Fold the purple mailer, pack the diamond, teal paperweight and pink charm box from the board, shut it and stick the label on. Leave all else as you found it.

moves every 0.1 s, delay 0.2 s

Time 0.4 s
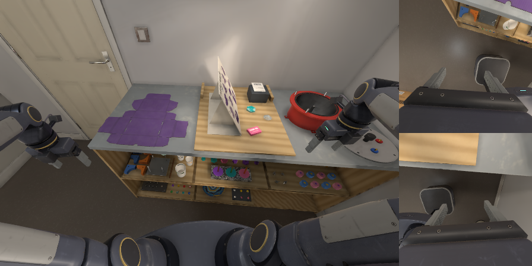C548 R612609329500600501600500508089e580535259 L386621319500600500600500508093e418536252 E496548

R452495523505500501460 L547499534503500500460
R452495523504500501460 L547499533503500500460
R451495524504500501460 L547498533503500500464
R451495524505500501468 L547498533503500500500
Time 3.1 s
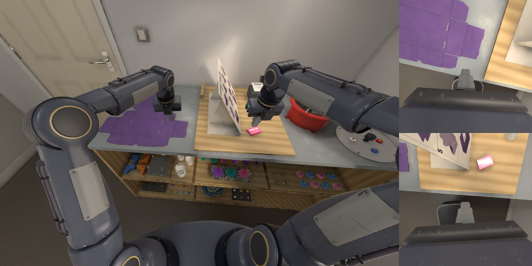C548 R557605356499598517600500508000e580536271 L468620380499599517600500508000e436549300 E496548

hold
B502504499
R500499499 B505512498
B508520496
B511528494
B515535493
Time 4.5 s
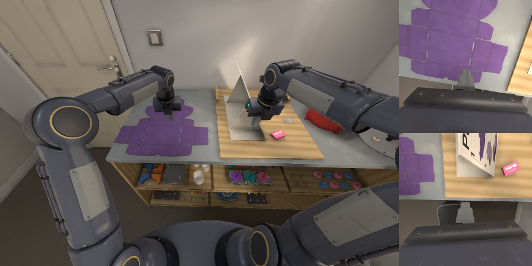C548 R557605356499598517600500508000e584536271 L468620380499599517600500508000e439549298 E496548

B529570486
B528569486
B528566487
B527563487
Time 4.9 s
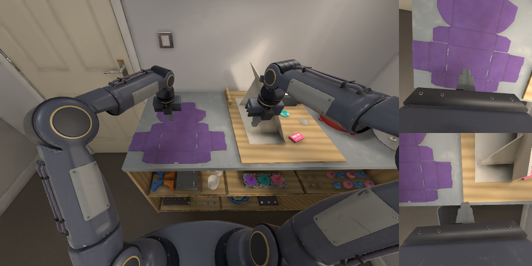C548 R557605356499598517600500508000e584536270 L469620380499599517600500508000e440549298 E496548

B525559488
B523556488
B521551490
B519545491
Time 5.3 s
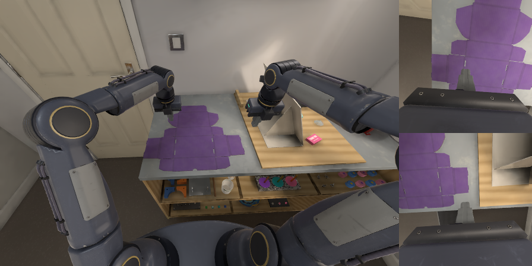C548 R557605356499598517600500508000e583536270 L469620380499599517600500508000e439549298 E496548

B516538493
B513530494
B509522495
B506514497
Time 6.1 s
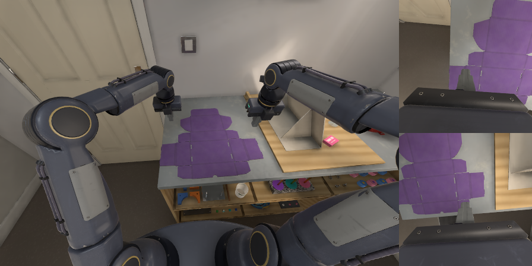C548 R557604356499598517600500508000e581536271 L469620380499599517600500508000e437549299 E496548

hold
hold
R500503499e500504501 L500503499e500505501
R500511499e500512501 L500510499e500512501
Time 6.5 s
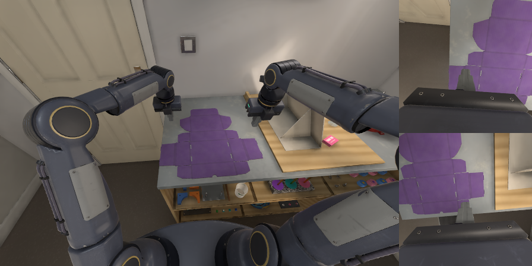C548 R557605356499598517600500508000e580536271 L468620380499599517600500508000e436549300 E496548

R500519499e500519501 L500520499e500520501
R499525499e500523502 L499526499e500523501
R499526499e500523502 L499526499e500523501
R500524498e500522501 L500523499e500523501
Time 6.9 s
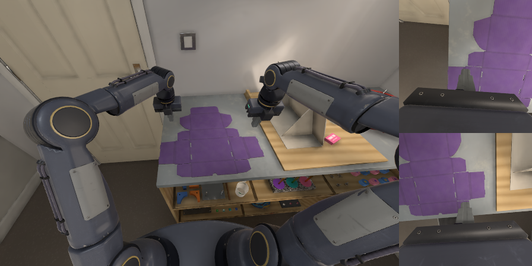C548 R557605356499598517600500508000e580536271 L469620380499599517600500508000e436549300 E496548

R500522498e500522501 L500522499e500523501
R500520499e500522501 L500520499e500522500
R500519499e500522501 L499519499e500522500
R500514499e500522500 L500514499e501521499
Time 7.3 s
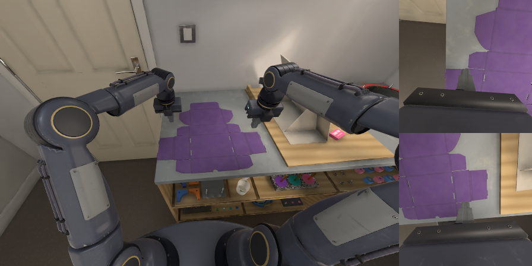C548 R557606356499598517600500508000e580535271 L468621380499599517600500508000e436548300 E496548

Le501513500
hold
hold
R499501499
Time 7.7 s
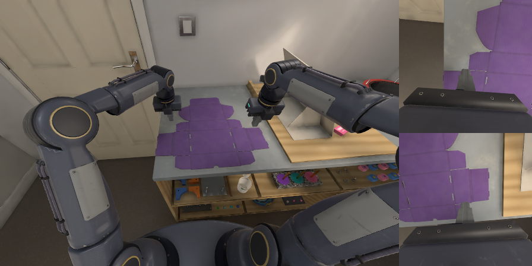C548 R557604356499599517600500508000e580536271 L469619380499599517600500508000e436549300 E496548

hold
R500501500 L499502499
R501506507 L497511501
R503514517 L496523503
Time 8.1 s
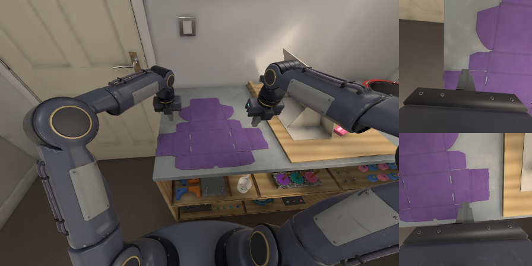C548 R557605356499598517600500508000e580536271 L469619380499599517600500508000e436549300 E496548

R504523528 L495535505
R506529535 L494540505500499500500
R506532538 L495534503
R506532538 L498524501
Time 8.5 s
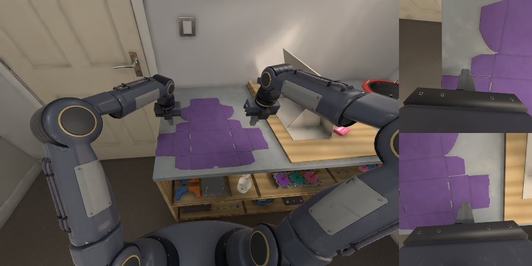C548 R558612365499599517600500508000e581538278 L467630382499599517600500508000e436551302 E496548

R506532538 L500512499
R507533539 L500504499
R506532534
R504531527
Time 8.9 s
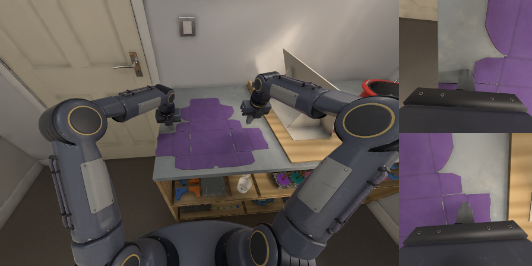C548 R560623379499599517600500508000e581546295 L466638382499598517600500508000e436554305 E496548

R502525515
R500520505
R500511500
R499504499
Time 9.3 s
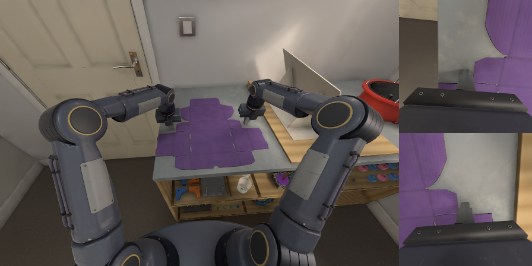C548 R562637390499599517600500508000e580554307 L466638382499599517600500508000e436554305 E496548

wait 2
R498502497 L501503497
R497501494 L502501494
R493501488 L502501488
R488501482 L500501482
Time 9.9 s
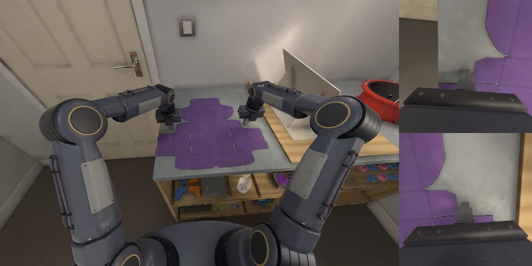C548 R562638391499598518600500508000e580555308 L466638383499598517600500508000e436554306 E496548

R482501477 L494501478
R478501476 L486501477
R475501475 L479501476
R473501476 L476501477
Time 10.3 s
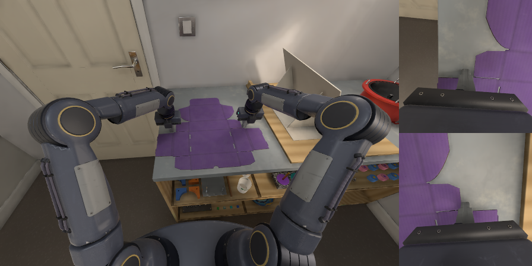C548 R559638385499598518600499508000e579551304 L466638377499598518600500508000e434551301 E496548

R473501477 L476501479
R475501479499499501500 L478501481
R480501483 L483501485
R485501488 L488501490
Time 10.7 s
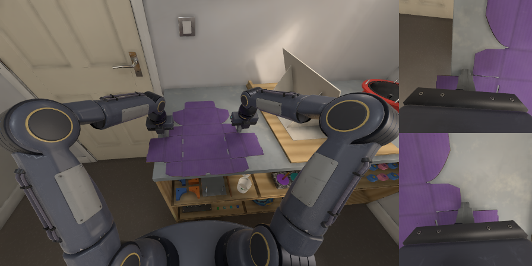C548 R550638377499598518600499508000e577548300 L458638369499598518600500508000e429547294 E496548

L493501494
hold
hold
R496501497
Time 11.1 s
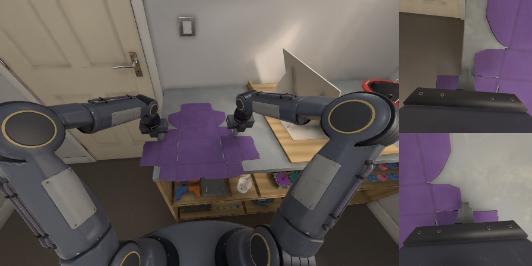C548 R546638374499598518600499508000e576546299 L453638365499598518600499508000e426545290 E496548

R496499497 L499499499500500500540
R496489498e503500499 L499490500500500500540
R495479497 L501479503500502500540
R492477485501500500500 L514476506501512500540
R484483468503500501500 L528482508501524499540
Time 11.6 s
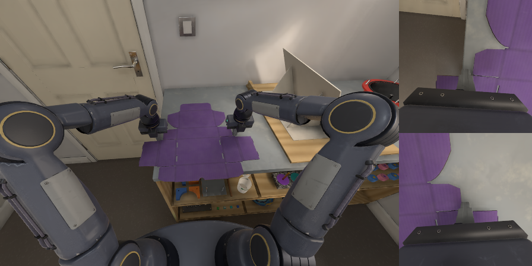C548 R545637373499599517600500508000e577546298 L453637365499599517600500508000e426545289 E496548

R476492453504499502500 L540491509501533497540
R470501447503498503500 L548499508501536496540
R479501448503500501500 L536500510502536498540e497515519
R479500447504500501500 L535499508502536498540
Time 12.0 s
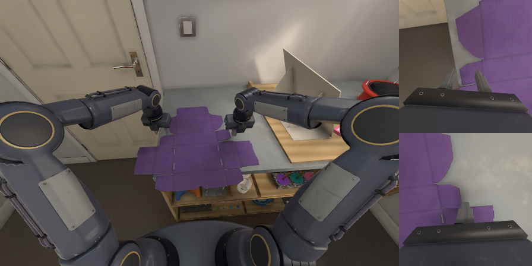C548 R541630363499598521600499508000e577541289 L460630368503598517598500481053e427545291 E496548

R479500447504500500500 L534500507502535498528
R481500448504501500500 L534500507502534498500
R480500448503501501500 L535501507502535498500
R480501449503500501500 L534501507501535499500
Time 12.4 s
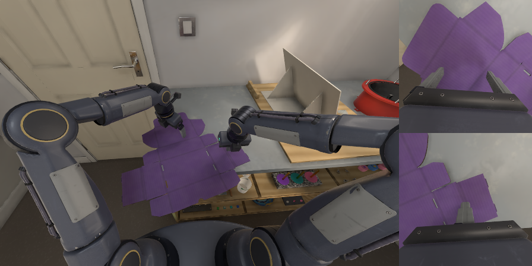C548 R532630342498596527600500508000e577536274 L475630371514598515577499436110e427551299 E496548

R481504452504500501500 L533500507501534499500
R482509455504500500500 L532501506501534499500
R484519464504500500500 L526508505502528499500
R488528476504500500500 L518517503502520499500
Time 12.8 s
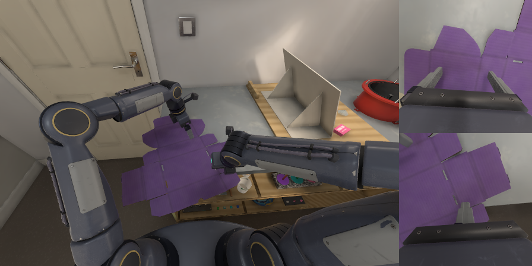C548 R524631322498595532600500507000e578534262 L488631375521597507537499407110e430559308 E496548

R491530485503500501500 L509522502501510499500
R493524492502500501500 L503520500
R497517502 L499513500500500500500
R498512511
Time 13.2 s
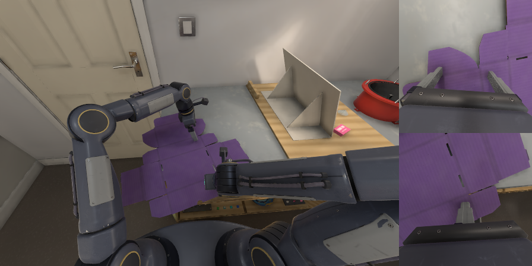C548 R519640311498592538600500507000e575534268 L497636376524597502507500400110e434566315 E496548

R499499513
R500486511
R499475511
R498471513
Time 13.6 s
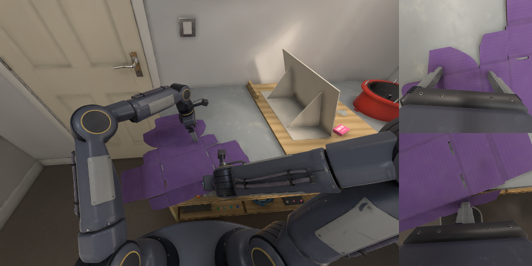C548 R518643313497592539600500507000e573534273 L497637378525597502508500400110e434567316 E496548

R497471518
R496472523
R497476529501501501500
R499482527498500500500
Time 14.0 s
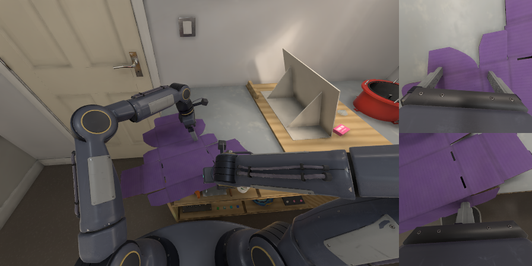C548 R518634316498593537600499508000e576534266 L496637378525597502508500400109e434567316 E496548

R499488527496500500500
R498492528494500499500 L500510496
R498498528492500499500
R498504527492500499500
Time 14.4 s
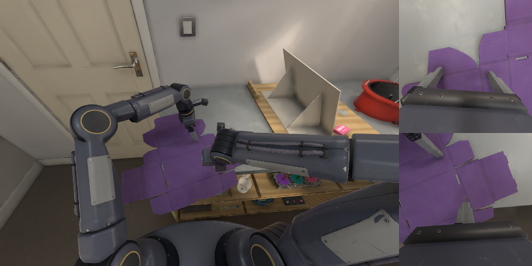C548 R517626327497594535600500507000e576534268 L497637378525597502508500400109e434566316 E496548

R498511525493500500500
R498516524493500500500
R499518518493500500500e495511533
R500517513494500499500
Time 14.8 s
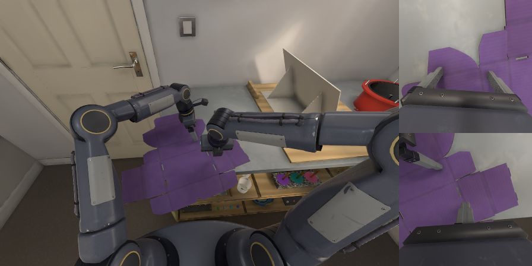C548 R516628338498597524600500507000e573536281 L497637378525597502508500400109e434566316 E496548

R500515507496500499500
R499512504497500500500
R499507501
hold
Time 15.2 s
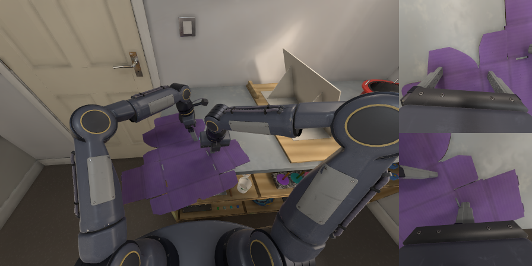C548 R516635344499599515600500508000e570540292 L497637377524597502508500400109e434566316 E496548

hold
R501498499
R501490496502500500500
R501482491504500500500
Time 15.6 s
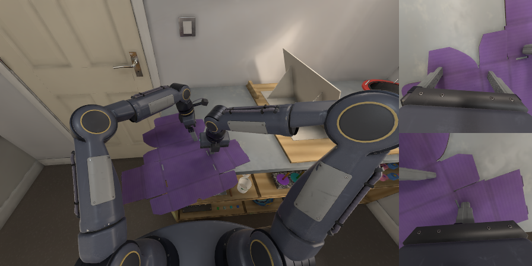C548 R516637345499599514600500507000e570541294 L497637378525597502508500400109e434566316 E496548

R500477485507500500500
R501477479508500501500
R501480475509500501500
R503484472508500500500
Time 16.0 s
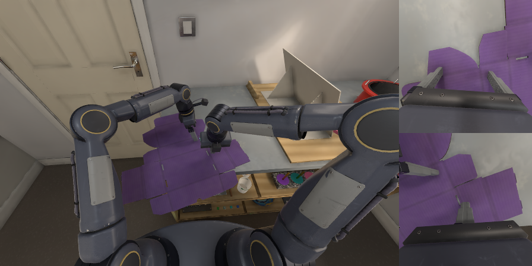C548 R516631342499598519600500507000e572538287 L497637377525597502508500400109e434566316 E496548

R508487472502500500500
R514487473495500500500
R516488477491500500500
R514490482490500499500
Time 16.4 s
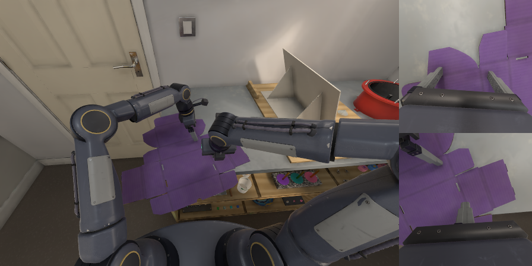C548 R518624331498596528600500507000e576535272 L497637378525597502508500400109e435566316 E496548

R508494490
R503497496
hold
hold
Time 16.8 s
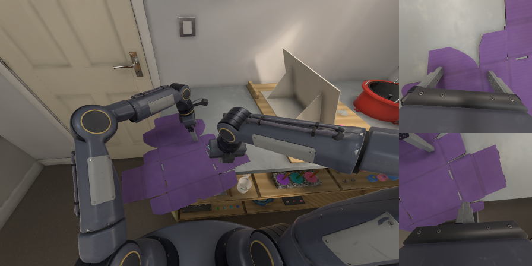C548 R523620324499598518600500507000e578534264 L497637378524597502508500400109e434566316 E496548

hold
hold
R501500500
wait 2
R500500500
hold
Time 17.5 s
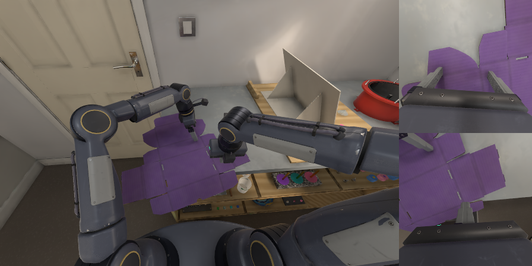C548 R523620324499598517600500507000e578534264 L497637378524597502508500400109e434566316 E496548

R499500499499500500540 L500508495500501500475
R497500495498499500540 L500498495
R493501491497498499540 L498488494
R490501486496497499540 L489481486500499501500
R487502482495497499540 L477480476500498502500
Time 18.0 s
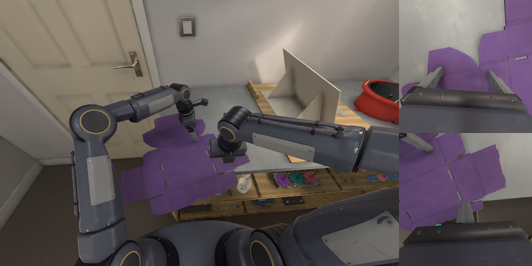C548 R523620324499599516600500508000e578534265 L496637377525597502508500400104e434566315 E496548

R484503478494496499540 L467487466500496503500
R482504476493495498540 L462494461500495503500
R481504474492494498540 L459498458499495503500e470478462
R481504474492494498540 L459498458499496503500
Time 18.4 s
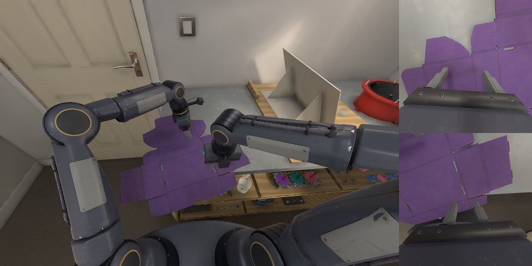C548 R519621318500599511599499511039e577534268 L491631370523597502509500400084e428558307 E496548

R481504474492495499535 L460497459499496503500
R481504475492495499500 L461497459499496503500
R481504474491494499500 L460497458499496503500
R481504474491494498500 L459498459499496503500
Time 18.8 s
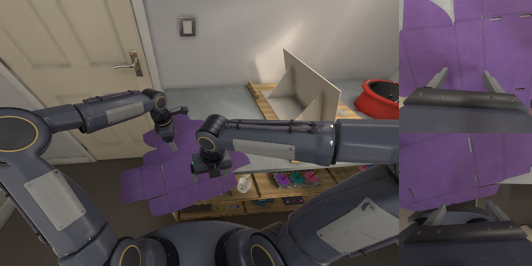C548 R511623307502600499598498520104e574535274 L473630352518598503517500401084e417549290 E496548

R481503475492495498500 L461498460499496503500
R481504474492495498500 L460498458498495503500
R484506476492495499500 L461497459498495503500
R486509477492496499500 L459497458499496503500
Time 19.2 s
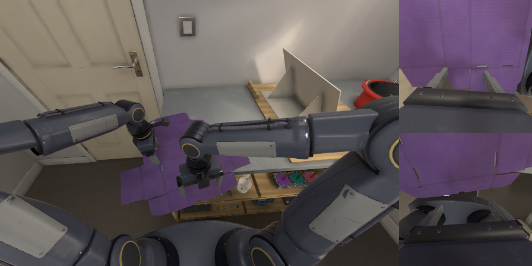C548 R503624297506599487596498528110e568535282 L456629335514599503523500403084e414541269 E496548

R491513483493497499500 L461497459499496503500
R496517487494498499500 L461498459499496503500
R500518491495499499500e490507518 L461498460499496504500
R501518493496500499500e492507516 L464501462499496504500
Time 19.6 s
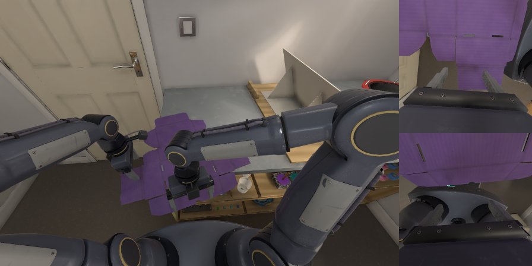C548 R497627289508597477594500534110e561537289 L441628320510599503528500404084e420535248 E496548

R502517495497500499500e492507514 L475514472499497502500
R502517496497500499500 L486528483499498501500
R502514497498500499500 L495532493
R502510498498500499500 L500526498
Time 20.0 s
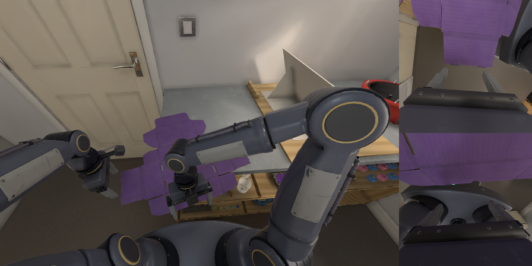C548 R497636285511595470594500535110e557540296 L425630304506600502534500406084e430533235 E496548

R500505501 L504515500
R498502505 L507505502
R497500507501501501500 L507500505
R497500508502502501500 L506499508500502500500
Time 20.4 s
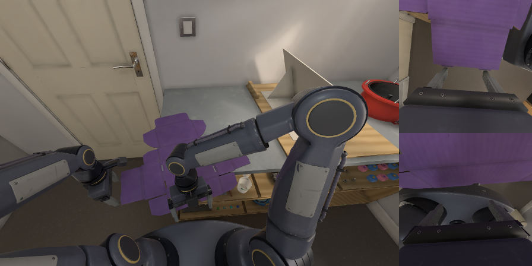C548 R497640285512594468594500535110e555542299 L424641302506600502535500406084e426533240 E496548

R497500509504503501500 L504499513500503500500
R496500510506504502500 L503499518500504500500
R496500511509505503500 L503499524501505500500
R496501512510506503500 L503499527501506500500
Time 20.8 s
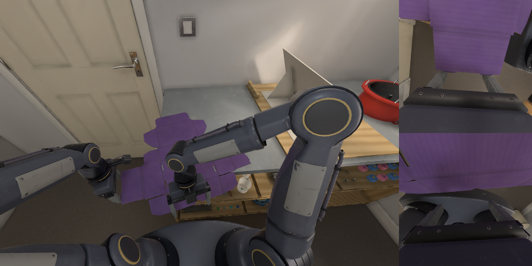C548 R496640288511595470594500533110e554542300 L427641306505600501533500406084e423534243 E496548

R497501515511507503500 L503500531500507500500
R498501517512508503500 L504500532500508500500
R499500518513508503500 L505499534500508501500
R500500518514507503500 L506499533501507501500
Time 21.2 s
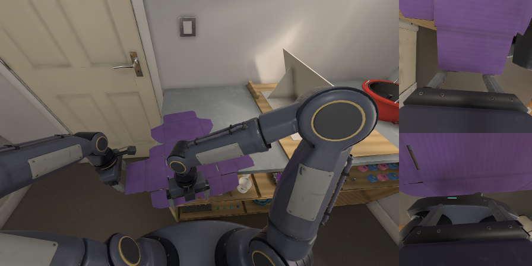C548 R494641294505598482597500525110e556540296 L427641317506600501525500403084e417537253 E496548

R501500519513506502500 L507499532501506500500
R502501518513505502500 L508499530501505500500e489513527
R503501517512505501500 L508499526500505500500
R504500515511504501500 L508500522
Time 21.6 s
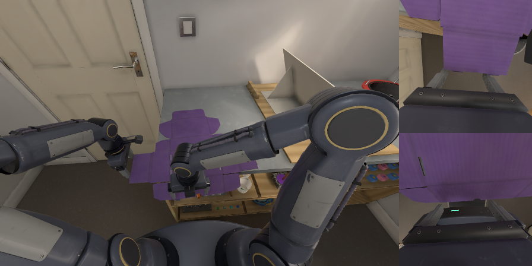C548 R493641301500600500599500515110e556537291 L429641330505600501515500401084e411541265 E496548

R504500512509502501500 L507499517500502500500
R504500510508501501500 L506499513501502500500
R503500507505501501500 L504499508
R503500504503501500500 L503500504
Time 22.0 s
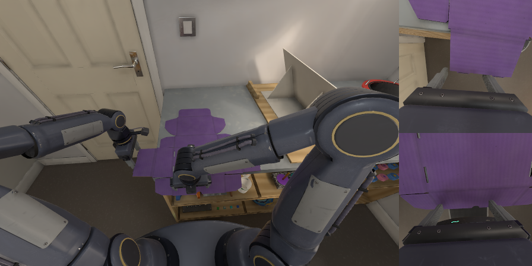C548 R495642308499599515600500509110e556536287 L432641340505600500510499400084e409545274 E496548

L502500502
R501500500502500500500
R500500496505500501500 L497499499
R501500492508499501500 L493499498
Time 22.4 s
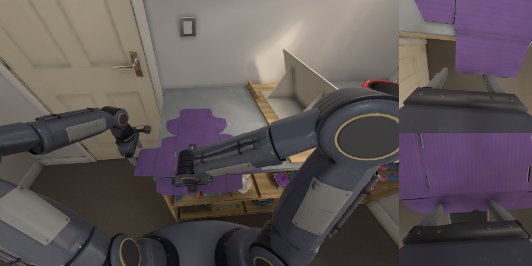C548 R496642310499598520600500508110e556535286 L433641343505600501508500400084e408546276 E496548

R501500493506499501500 L493499498
hold
hold
hold
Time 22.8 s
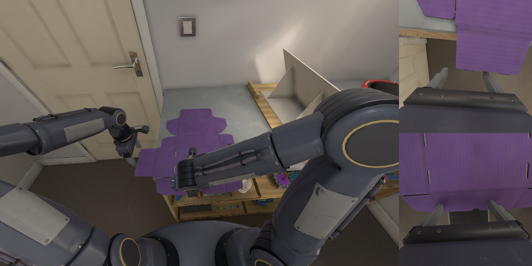C548 R496642308498596527600500509110e555534283 L432641343505600501508500400084e408546275 E496548

L501499499
hold
R501499498 L502499499
hold
L502499500
hold
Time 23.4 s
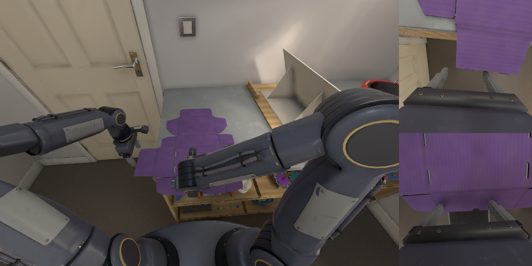C548 R496642308497596528600500509110e555534283 L431641343505600501508500400084e408546275 E496548

hold
L500499499
R501494498500500500460 L500496499500500500460
R502483497500500500460 L499490499500500500460
R505473500500499500460 L499483499500500500460
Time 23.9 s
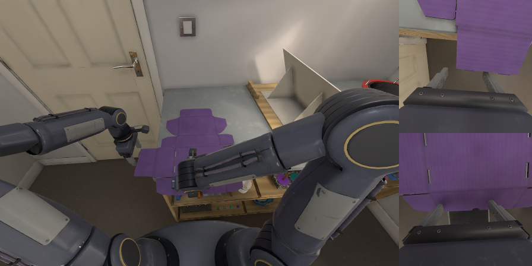C548 R496642308497596528600500509110e556534283 L432641343505600501508500400084e408546276 E496548

R510467507499497499500 L498479499
R517472519496494498500 L501477502500498501460
R522486533494490497460 L505479507499494502460
R526497543493488496460 L512484514498489503460
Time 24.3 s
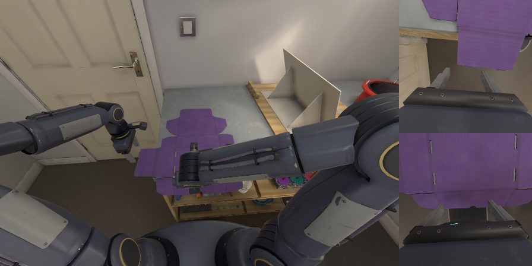C548 R498632309497596527599500511100e563533278 L431635343506600501508500400068e409545273 E496548

R528501545493487496460 L518493521498485503461
R527500544493487496460 L521498524498484504500
R528499545493486496460 L523500525498483505500
R528499545493486496460 L523500525498482505500
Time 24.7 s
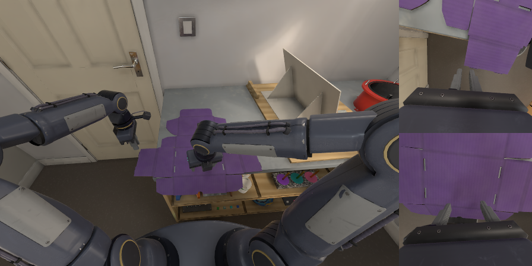C548 R507629324498598517597497526066e568535280 L435629348502600499522499402010e411545278 E496548

R527500544493487496463 L524500524498482504500
R527499544493487496500 L523500524498482504500
R527500545493486496500e502518533 L523501525498482505500
R528499545493486497500 L523501525498482505500
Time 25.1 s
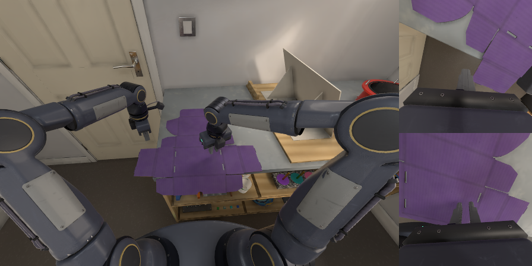C548 R518629343501600507590496544009e569539289 L444629358496600496545498411000e417550291 E496548

R528500545493487497500 L523500524498483505500
R527499544494487496500 L520502521499485504500
R527499544494487496500 L517508517499487503500
R522505536494489497500 L511513510499492502500
